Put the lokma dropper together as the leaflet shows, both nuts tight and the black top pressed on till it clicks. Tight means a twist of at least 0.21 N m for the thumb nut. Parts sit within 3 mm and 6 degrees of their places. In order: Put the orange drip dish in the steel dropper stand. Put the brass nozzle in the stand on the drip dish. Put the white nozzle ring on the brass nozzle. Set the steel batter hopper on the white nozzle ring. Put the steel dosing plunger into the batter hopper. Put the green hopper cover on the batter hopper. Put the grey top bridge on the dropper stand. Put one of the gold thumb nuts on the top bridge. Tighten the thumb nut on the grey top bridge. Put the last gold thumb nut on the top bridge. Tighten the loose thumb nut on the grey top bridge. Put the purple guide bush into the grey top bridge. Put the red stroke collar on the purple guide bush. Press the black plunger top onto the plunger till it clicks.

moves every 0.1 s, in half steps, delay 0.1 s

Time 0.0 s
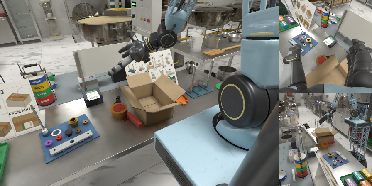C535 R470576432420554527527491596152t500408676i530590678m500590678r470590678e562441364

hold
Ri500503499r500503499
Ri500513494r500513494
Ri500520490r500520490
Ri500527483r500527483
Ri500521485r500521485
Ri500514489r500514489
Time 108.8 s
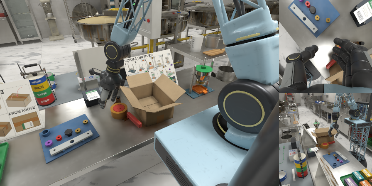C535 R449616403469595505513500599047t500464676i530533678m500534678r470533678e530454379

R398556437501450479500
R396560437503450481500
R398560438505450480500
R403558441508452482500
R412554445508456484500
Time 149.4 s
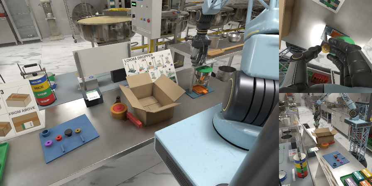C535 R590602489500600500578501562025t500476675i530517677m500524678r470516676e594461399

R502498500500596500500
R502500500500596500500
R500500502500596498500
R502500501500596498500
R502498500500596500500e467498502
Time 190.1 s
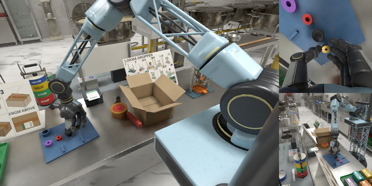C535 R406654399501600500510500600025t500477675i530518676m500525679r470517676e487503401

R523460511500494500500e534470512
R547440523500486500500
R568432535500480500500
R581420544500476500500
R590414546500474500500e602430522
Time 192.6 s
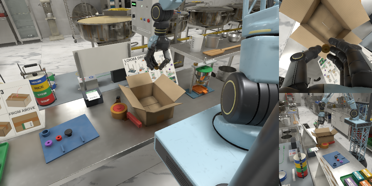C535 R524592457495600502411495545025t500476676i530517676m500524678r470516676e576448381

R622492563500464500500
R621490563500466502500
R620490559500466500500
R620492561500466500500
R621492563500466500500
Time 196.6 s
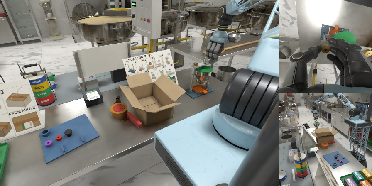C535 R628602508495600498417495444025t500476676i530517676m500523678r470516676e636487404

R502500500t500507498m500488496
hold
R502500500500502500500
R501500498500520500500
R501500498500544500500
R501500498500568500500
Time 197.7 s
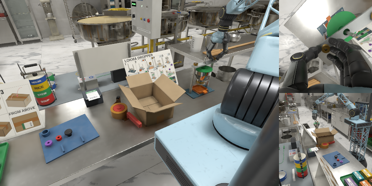C535 R628602508495600502405495529024t500476676i530517676m500524678r470516676e628480404

R499498496500594500500
R500500498500594500500
R500500498500592500500
R500498498500592500500e458486506
R500498498500592500500
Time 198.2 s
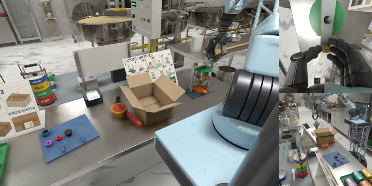C535 R628602508499600505469495595024t500477676i530517676m500524678r470516676e614474406

R500498498500592500500
R500498498500592498500
R500500500500592498500
R500498500500592500500
R500498500500592500500
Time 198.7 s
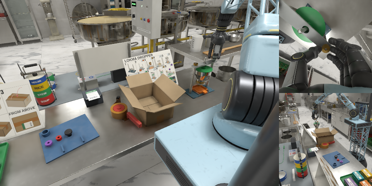C535 R628602508503600504544495590024t500476676i530517676m500524678r470516676e603472409

R500500500500592500500e461502516
R500500500500592498500
R500498500500592498500
R500500502500592500500
R500500502500594500500
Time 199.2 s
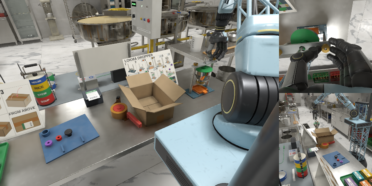C535 R628602508505600500598495517024t500475676i530517676m500523678r470516676e590473415

R500498502500596500500
R500498502500596498500e469512516
R502500501501596498500
R502500501502596500500
R502498501500596500500
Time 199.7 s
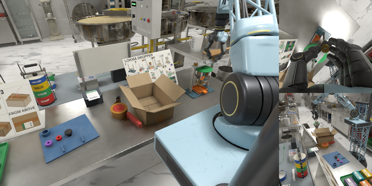C535 R628602508504600497580495440024t500475676i530517676m500522678r470516676e583476418

R504498501500596500500
R504500501500598500500
R504498501500598500500
R504498501500596500500
R504498501500582500500
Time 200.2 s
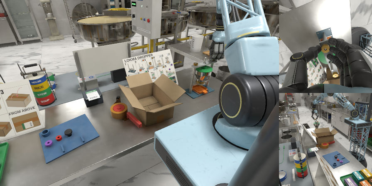C535 R628602509499600495493495400024t500475676i530517676m500523678r470516676e574481424

R504498499500564500500e489508507
R504500499500538500500
hold
R504498499500502498500
hold
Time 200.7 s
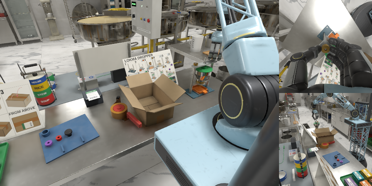C535 R628602509497600496463495407024t500476676i530517676m500523678r470516676e572482425

hold
Rm500490496r500499500
Rt500503499m500495499
Rt500499500m500499500r500501500
Ri500501500m500501500
R502500500t500499500r500502500
Rt500499500i500502500m500500499r500502500
Rt500498500i500503500m500501500r500503500
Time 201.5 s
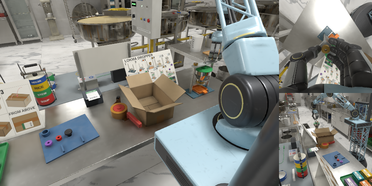C535 R628602509498600496463495407028t500474676i530518676m500525678r470517676e572482425

Rt500494500i500507501m500505500r500507501
Ri500509501m500507500r500510501
Ri500508501m500504500
Rm500501500r500506501
Ri500503501m500499500
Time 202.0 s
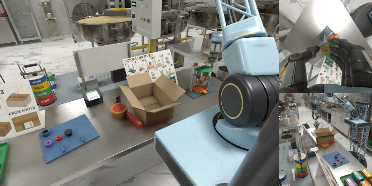C535 R628602509498600496463495407039t500469676i530527677m500531678r470527677e572482425

hold
R500496498504500499500m500499500
R499492496507500496500
R499490496507486496500
R498496499504464499500
R500500500502440500500
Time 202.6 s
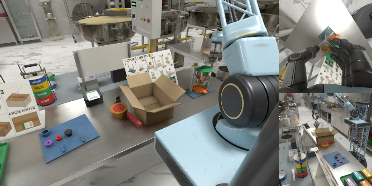C535 R628601508500600500470500405038t500468676i530529678m500530678r470529678e571479422

R502500500500420500500
R500498498500408500500
R500500500500406500500
R498500500500406500500
R498498500500406500500e539488484
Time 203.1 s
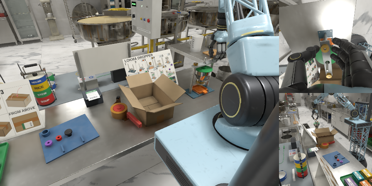C535 R628601508500600500546500411038t500468676i530529678m500530678r470529678e580476419

R500498498500406500500
R502500500500406500500
R500500500500406500500
R498500500500406500500
R500498498500406500500
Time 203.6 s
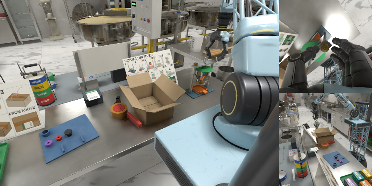C535 R628601508501600500598499479038t500468676i530529678m500530678r470529678e589474415

R500500500500406500500
R500500500500406500500e542498488
R500500500498406500500
R501498498498406500500
R500500500500406500500
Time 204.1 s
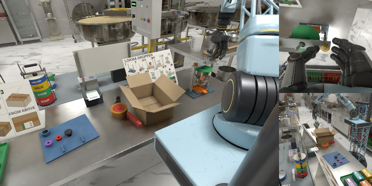C535 R628601508501600500578500562038t500468676i530529678m500530678r470529678e599473412

R500500500500406500500
R500500500500406500500
R500500500500406500500
R500500498498406500500e543508490
R500500498498406500500
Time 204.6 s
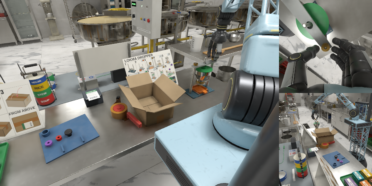C535 R628601508501600500501500600038t500468676i530529678m500530678r470529678e609474409

R500500500500406500500
R498500500500406500500
R500500500500406500500
R500500500498406500500
R500500500498406500500
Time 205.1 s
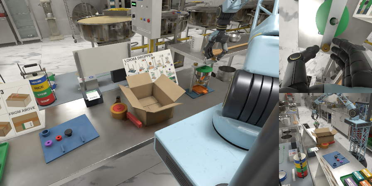C535 R628601508501600500423500564038t500468676i530529678m500530678r470529678e618477407

R500500500500406500500e543516490
R500500500500406500500
R500500500500406500500
R498500500500406500500
R498504499500406500500
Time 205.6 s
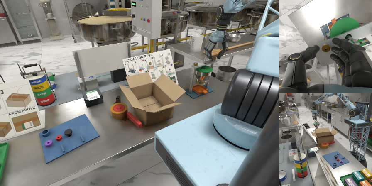C535 R628601508501600500402501481038t500468676i530529678m500530678r470529678e628481404

R502504500500412500500t500502500i500498500m500497500r500498500
R500506500500428500500t500504499m500498500r500499500
R498506500500450500500t500501500i500499500m500499500e526518498
R498504500500476500500t500504500i500497500m500497500r500497500
Rt500505500i500495500m500495500r500495500
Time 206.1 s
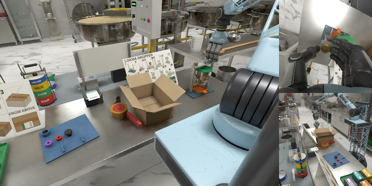C535 R628602508501600500433501426034t500470676i530527678m500528678r470528678e635485403

Rt500505500i500495500m500495500
R500500498t500505500i500495500m500494500r500495500
Rt500501500i500499500m500499500r500501500
Rt500505498i500499499m500497498r500499499
Rt500508497i500498499m500495498r500498499
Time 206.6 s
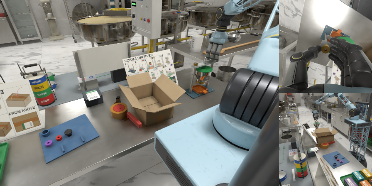C535 R628602508501600500433501425027t500475676i530522678m500524679r470523678e635485403

Rt500509497i500497499r500497499
Rt500509497i500497499m500493498r500496499
hold
hold
R498498499500520500500t500509497i500499500
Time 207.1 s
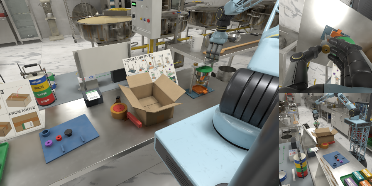C535 R628602508501600500433501426025t500476675i530519677m500524678r470519676e635485403

R498498499500542500500
R498498499500566500500m500492498
R500498498500584500500
R500498498500592500500
R500498498500594500500
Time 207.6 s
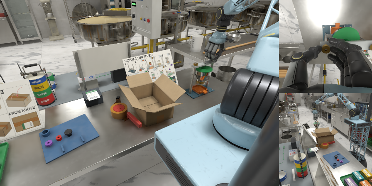C535 R628602508500600500402500479025t500477675i530518677m500525678r470519676e628481405

R498498500500594500500
R498498500500594500500i500499500e469488508
R500498500500592500500
R500498500502592500500
R498498500502592500500
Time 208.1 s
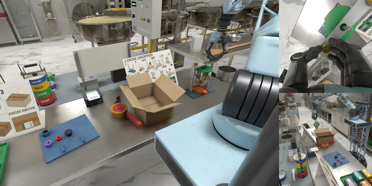C535 R628602508500600500421500561025t500477675i530517677m500525679r470519676e619477407

R500498500500594500500
R500498502500594500500
R500498502500592500500
R500498500500592500500
R500498502500592500500m500491497r500499500e467496510
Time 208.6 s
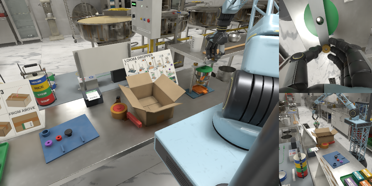C535 R628602508500600500487500599024t500477675i530517677m500525679r470519676e611475409

R500498502500592500500
R502498501500592500500
R502498501500594498500
R502498501500594498500
R502498501500594500500e469498510
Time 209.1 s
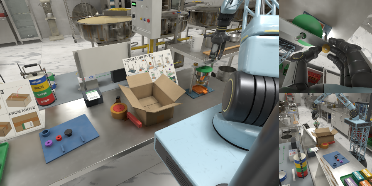C535 R628602508500600500573500568024t500477675i530517677m500524678r470518676e599474413

R504498501500594500500
R504498501500596500500m500492498
R504498499500596498500
R504498499500594498500
R504498499502592500500
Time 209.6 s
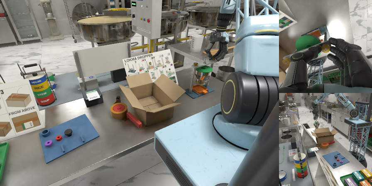C535 R628602508500600500600500495024t500476676i530517677m500524678r470518676e591474415

R506498499502592500500
R506498499500592500500e469506510
R504498499498594500500
R506498499500594500500
R505498497500592498500
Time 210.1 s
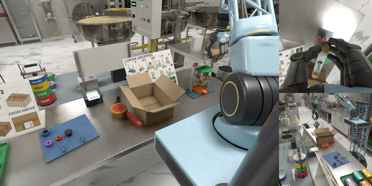C535 R628602508499600500560501420024t500476676i530517677m500524678r470518676e582476418

R503498497500592498500
R505498497500592500500e470512512
R505498497500582500500
R505498497500564500500
R503498497500540500500
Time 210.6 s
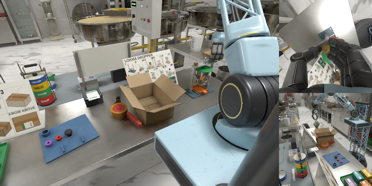C535 R628602509500600501480501402024t500476676i530517677m500524679r470518676e572479422

hold
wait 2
Rt500504499m500496499
Rt500499500m500500501
Ri500501500m500501500r500501500
R503500495498500500500t500499500
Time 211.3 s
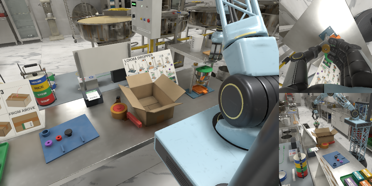C535 R628602508500600501473501404027t500475676i530517677m500525679r470518676e571479422

Rt500499500i500502500m500501499r500502500
Rt500499500i500503500m500502500r500503500
Rt500495500i500507501m500505500r500506501
Rt500493500i500509501r500508501
Ri500508501r500507501
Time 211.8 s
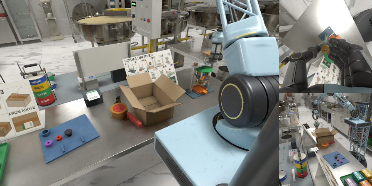C535 R628602508500600500473500404036t500470676i530524677m500529679r470524677e571480422

Rt500498500r500505501
Rm500500499r500503501
Ri500502501
R500496500i500501500
R500490500i500501500r500501500
R500490500500488500500
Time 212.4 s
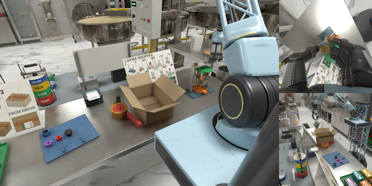C535 R628601508500600500473500404038t500468676i530529678m500530678r470529678e571479422

R500494500500468500500
R500498500500442500500
R500500500500422500500
R498500500500410500500
R500500500500408500500e539486484
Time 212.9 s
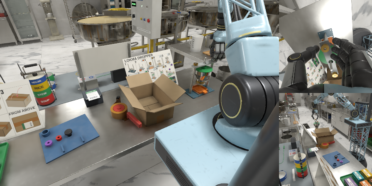C535 R628601508500600500520500402038t500468676i530529678m500530678r470529678e575478420

R500500500500408500500
R500498500500408500500
R498498500500406500500
R498500499500406500500
R501500498500408500500
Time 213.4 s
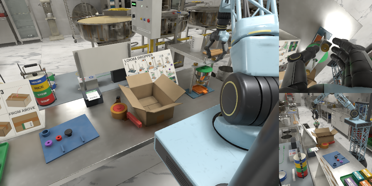C535 R628601508501600500592499460038t500468676i530529678m500530678r470529678e586474416

R500500500500408500500
R500498500500408502500
R500498500500408502500e542496488
R502500500500408500500
R500500500500408500500
